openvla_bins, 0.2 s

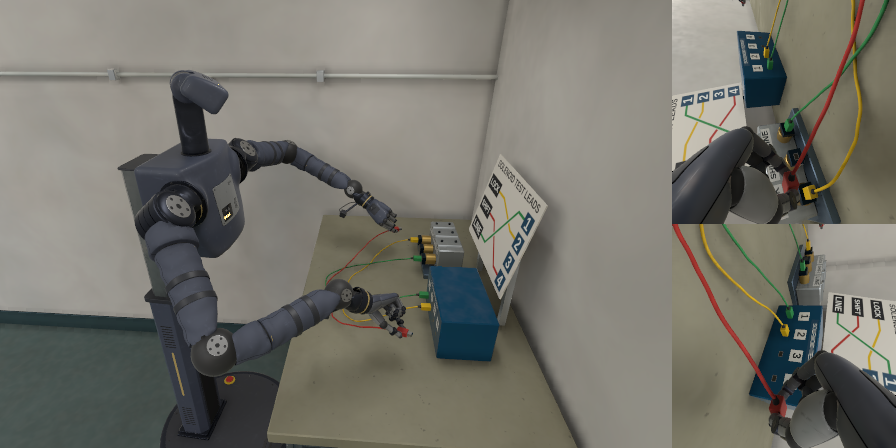R 171 282 1074, 65 76 3, 44 -41 79, 7, tips 15 31 124, 16 61 125, 7 45 62, -10 43 56, -22 42 51. L 227 18 1584, 73 49 48, -26 -45 86, 7, tips 16 -31 124, 16 -60 126, 7 -45 62, -10 -43 55, -22 -42 50. Base. Camera 856, 0 -89 -46

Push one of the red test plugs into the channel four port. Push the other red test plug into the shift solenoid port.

138 125 137 129 111 121 0 128 120 132 126 136 132 128 128 128 128 128 128 128 128 128 136 134 120 128 142 135 0 128 128 128 128 128 128 128 128 128 128 128 128 128 128 128 128 128 128
